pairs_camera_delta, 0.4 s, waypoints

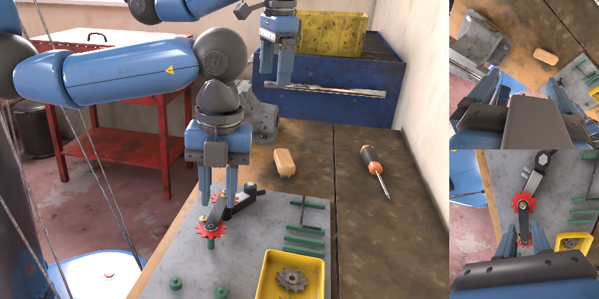R -10 76 578, -2 90 44, 99 7 -10, 30. L 110 -168 791, -2 89 45, 25 44 -86, 94. Base. Camera 1202, 2 -90 -45

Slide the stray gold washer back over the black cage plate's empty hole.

R: position x=+3 y=-7 z=+4 rotation rx=+0.8 ry=-42.6 rz=-21.1 grip=-17 | L: position x=+0 y=+0 z=+0
